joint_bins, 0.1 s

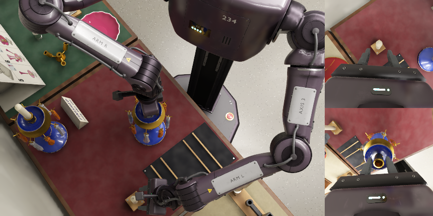R joints 104 31 -119 130 -66 -4 55, 322 -104 268, 0 0 -100, -77 -63 0, 40. L joints 61 21 -90 63 -42 -4 -123, 578 1 127, 20 -46 -86, -91 -40 0, 50. Torso joints 916. Base. Camera 656 92 1387, -30 -13 -95, -44 90 2

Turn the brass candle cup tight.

132 126 124 128 132 130 86 92 128 128 128 128 128 128 128 117 128 128 128 128
